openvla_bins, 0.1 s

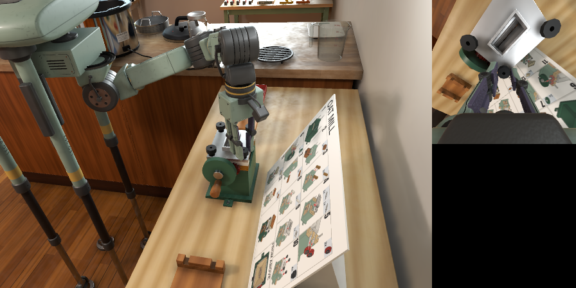R 65 6 779, 9 80 60, 87 -36 35, 25. Base. Camera 645, -9 -80 -60

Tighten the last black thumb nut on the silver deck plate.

128 128 128 128 128 128 80 128 128 128
